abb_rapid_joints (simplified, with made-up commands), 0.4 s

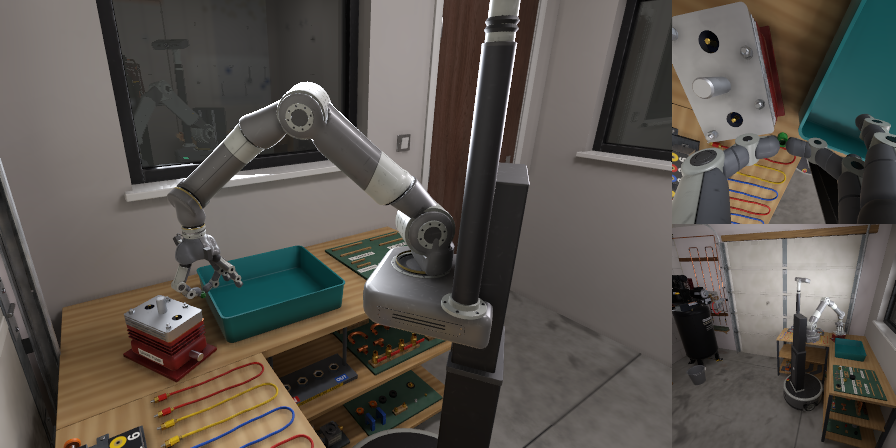R joints -29 41 -18 92 0 59 96, 633 163 188, -1 0 -100, -30 -96 0, 7, tips 0 -18 158, 30 100 173, 0 12 160, -30 100 173. Torso joints 834. Base. Camera -89 884 753, 37 -86 -35, -92 -40 0
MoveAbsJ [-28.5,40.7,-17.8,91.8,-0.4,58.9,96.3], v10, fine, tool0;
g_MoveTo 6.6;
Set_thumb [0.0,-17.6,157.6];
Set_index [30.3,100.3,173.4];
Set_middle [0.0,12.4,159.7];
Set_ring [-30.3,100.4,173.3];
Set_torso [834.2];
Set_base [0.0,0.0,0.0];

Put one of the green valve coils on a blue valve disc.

MoveAbsJ [-32.6,46.3,-18.4,80.5,-1.7,65.4,101.9], v200, fine, tool0;
g_MoveTo 0.0;
Set_thumb [0.0,-15.0,156.2];
Set_index [30.3,100.0,173.6];
Set_middle [0.0,8.3,157.7];
Set_ring [-30.3,100.5,173.2];
